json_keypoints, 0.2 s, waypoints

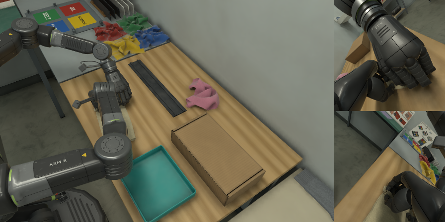R 429 115 14, 0 3 -100, 0 100 3, 11, tips 16 39 120, 21 63 124, 4 67 124, -13 68 122, -28 70 109. L 520 114 14, 0 -6 -100, 1 100 -6, 11, tips 17 -39 120, 21 -63 124, 4 -68 124, -13 -68 122, -27 -70 109. Base. Camera 278 -651 841, 36 55 -76, 84 -55 0
{"right": {"points": [428.9, 111.2, 134.1, 428.8, 99.6, 13.7, 428.9, 130.3, 14.6], "thumb": [16.2, 39.3, 120.1], "index": [20.7, 63.1, 123.6], "middle": [4.3, 66.9, 123.8], "ring": [-12.7, 67.7, 121.6], "little": [-27.8, 69.8, 109.4]}, "left": {"points": [519.7, 120.2, 133.4, 520.3, 129.3, 12.7, 520.1, 97.9, 14.4], "thumb": [16.7, -39.1, 120.3], "index": [20.7, -63.1, 123.7], "middle": [4.1, -67.8, 123.9], "ring": [-12.7, -67.5, 121.8], "little": [-27.1, -69.8, 109.2]}, "base": [0.0, 0.0, 0.000]}

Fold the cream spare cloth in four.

{"right": {"points": [428.9, 110.3, 131.9, 428.8, 104.2, 11.6, 428.8, 124.2, 12.3], "thumb": [17.2, 45.3, 119.1], "index": [20.5, 57.9, 122.3], "middle": [4.3, 63.4, 123.3], "ring": [-12.7, 62.7, 121.6], "little": [-27.8, 64.8, 109.4]}, "left": {"points": [519.3, 120.8, 131.0, 519.3, 123.6, 10.6, 519.3, 102.9, 11.9], "thumb": [17.0, -45.0, 118.7], "index": [20.7, -57.1, 122.6], "middle": [4.1, -62.8, 123.9], "ring": [-12.7, -63.6, 121.7], "little": [-27.1, -64.8, 109.2]}, "base": [0.0, 0.1, 0.000]}
